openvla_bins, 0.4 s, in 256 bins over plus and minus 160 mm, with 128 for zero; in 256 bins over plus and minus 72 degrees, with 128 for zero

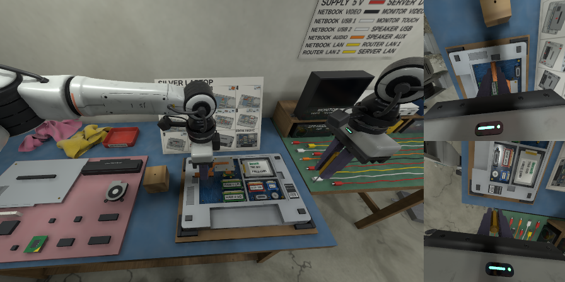R 315 84 436, 0 71 70, -6 -70 71, 17. L -25 102 490, 0 71 71, -6 -71 70, 13. Base. Head 0 45. Camera 1332, 0 -71 -71

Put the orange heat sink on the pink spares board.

128 128 128 128 128 128 0 49 143 112 128 128 128 0 128 128 128 128 128
